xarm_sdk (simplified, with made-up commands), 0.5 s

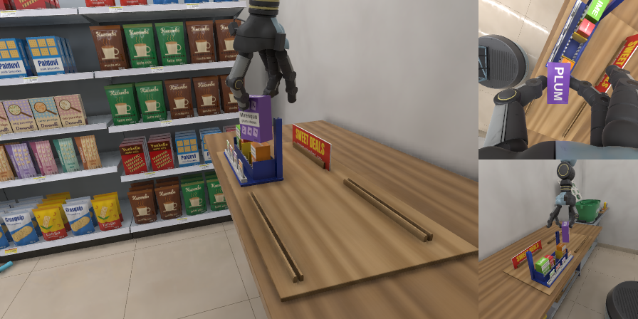R 645 123 1031, -1 26 -97, 99 13 3, 35, tips 0 -31 176, 30 95 176, 0 28 178, -30 97 175. Camera 303 -426 1126, 44 83 -36, 87 -49 -7
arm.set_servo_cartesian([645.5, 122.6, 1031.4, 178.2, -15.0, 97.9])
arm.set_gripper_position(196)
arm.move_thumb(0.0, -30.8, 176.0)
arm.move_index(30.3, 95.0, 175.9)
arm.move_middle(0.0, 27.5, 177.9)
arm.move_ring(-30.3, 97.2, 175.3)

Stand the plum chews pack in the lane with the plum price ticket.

arm.set_servo_cartesian([691.1, 214.8, 1008.9, 178.2, -13.3, 74.3])
arm.set_gripper_position(115)
arm.move_thumb(0.0, -24.2, 174.3)
arm.move_index(30.3, 94.0, 175.8)
arm.move_middle(0.0, 18.4, 175.4)
arm.move_ring(-30.3, 94.2, 176.5)
